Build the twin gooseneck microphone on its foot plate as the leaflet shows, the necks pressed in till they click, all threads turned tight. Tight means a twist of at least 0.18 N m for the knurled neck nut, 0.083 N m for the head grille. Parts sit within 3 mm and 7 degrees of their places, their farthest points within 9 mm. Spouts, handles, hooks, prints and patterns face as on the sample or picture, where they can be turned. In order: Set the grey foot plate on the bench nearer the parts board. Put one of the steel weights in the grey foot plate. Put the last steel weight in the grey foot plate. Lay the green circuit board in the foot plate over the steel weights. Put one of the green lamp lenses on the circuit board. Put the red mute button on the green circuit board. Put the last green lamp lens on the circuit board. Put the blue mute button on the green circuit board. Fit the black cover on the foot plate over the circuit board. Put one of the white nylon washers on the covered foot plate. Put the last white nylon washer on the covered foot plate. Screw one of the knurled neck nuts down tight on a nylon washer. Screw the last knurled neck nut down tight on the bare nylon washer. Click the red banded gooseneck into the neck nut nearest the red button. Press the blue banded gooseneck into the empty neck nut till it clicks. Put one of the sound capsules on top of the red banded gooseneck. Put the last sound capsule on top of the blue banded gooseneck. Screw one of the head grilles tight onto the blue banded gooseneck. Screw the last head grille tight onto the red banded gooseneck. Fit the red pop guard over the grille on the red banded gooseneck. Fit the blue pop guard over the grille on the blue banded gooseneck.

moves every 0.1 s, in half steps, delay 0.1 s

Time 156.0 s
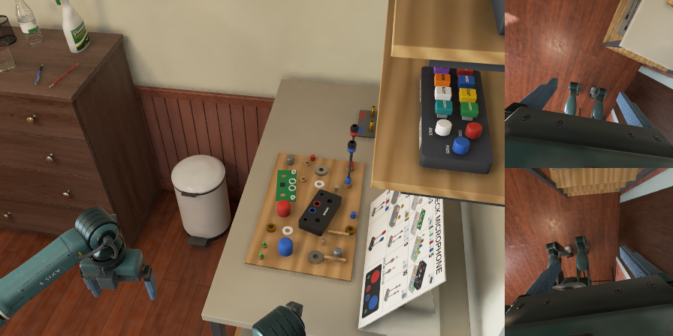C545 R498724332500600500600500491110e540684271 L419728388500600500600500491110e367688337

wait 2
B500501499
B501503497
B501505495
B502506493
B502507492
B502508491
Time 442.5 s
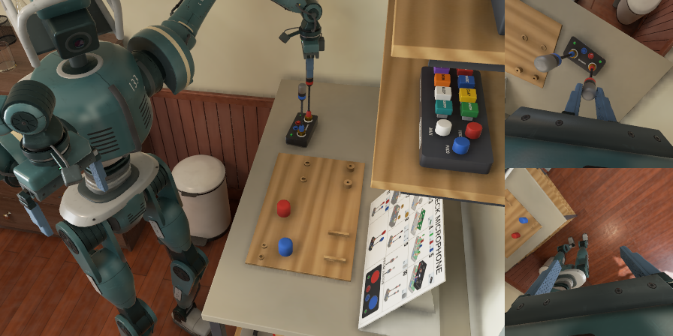C545 R415660389500600500440500420110e341620385 L536735593500600498500502600024e474638585

L500504500
hold
hold
L500504500500506500500
L500504500500532500500
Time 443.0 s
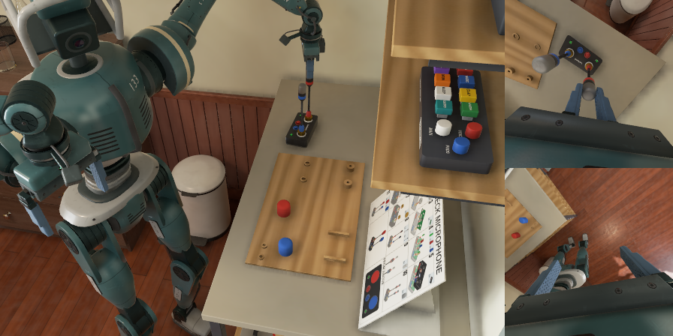C545 R415660389500600500440500420110e341620385 L536735593500600500502500600024e474638585

L500504500500564500500
L500504500500594500500
L500504500500614500500
L500504500500624500500
L500506500500624500500
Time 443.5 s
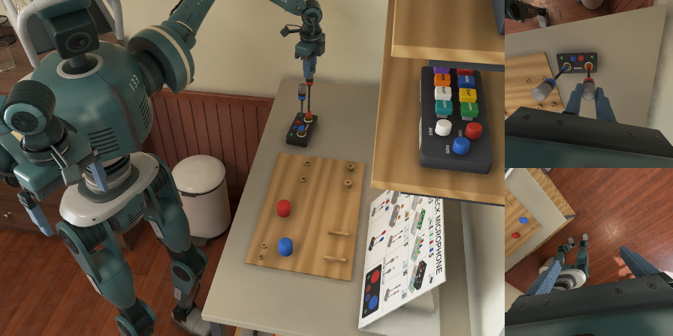C545 R415660389500600500440500420110e341620385 L536735593500600500575500566024e472642589

L500506497500624500500
L500506497500626500500
L500506497500626500500
L500506497500624500500
L500506497500624500500
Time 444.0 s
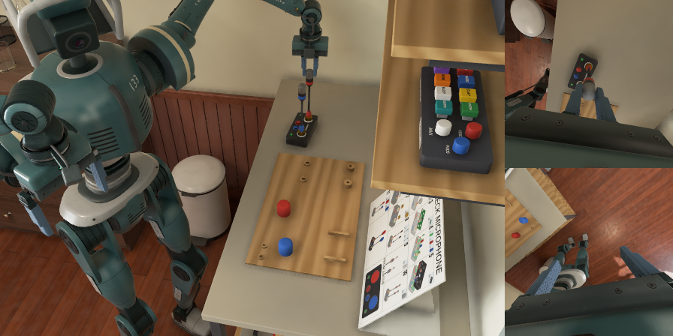C545 R415660389500600500440500420110e341620385 L536735593500600500592500461024e469647593

L500506497500622500500
L500506497499608501500
L500504497499588501511
L500502497500552500500
L500500497500520500500
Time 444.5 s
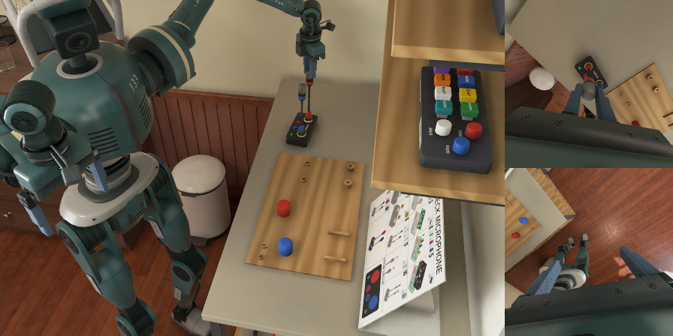C545 R415660389500600500440500420110e341620385 L536736593501600500533500405035e468649594

hold
L499498501500494500500
L499500501500468500500
L500500500500436500500
L500500500500406500500
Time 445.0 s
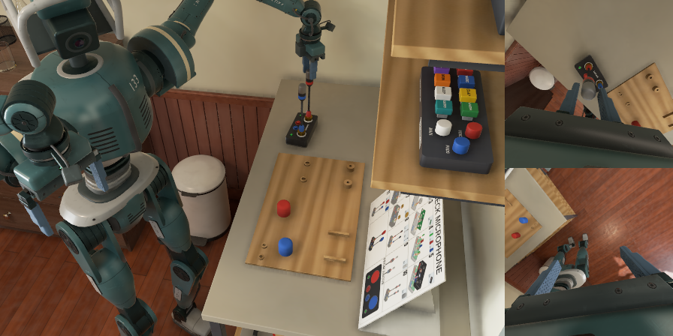C545 R415660389500600500440500420110e341620385 L536735593500600500552500415035e468648594

L501500501499388499500
L501500501499378499500
L500500500499376499500e506492494
L499500499500378500500
L499500501500378500500
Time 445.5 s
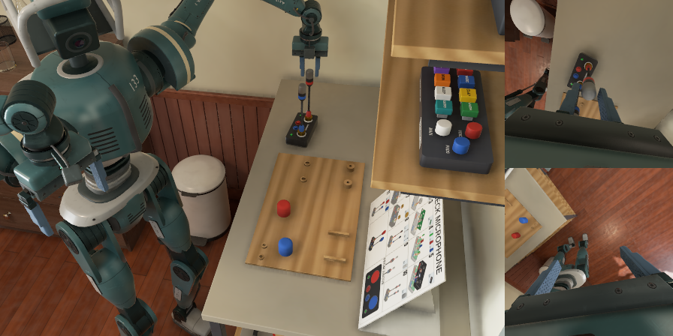C545 R415660389500600500440500420110e341620385 L536735593500600500600500505035e470645592

L499500501499376499500
L500500500499376499500
L500500500500378500500
L500500500500378500500
L500500500499376499500
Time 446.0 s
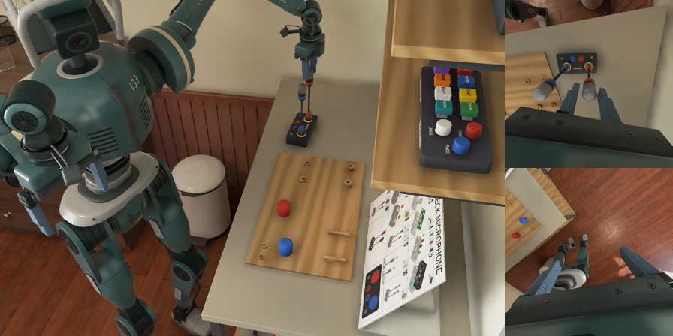C545 R415660389500600500440500420110e341620385 L536735593500600500539500592035e473641588

L500500500499376499500
L500500500500378500500
L500500500500378500500
L500500500500378500500
L500500500500378500500
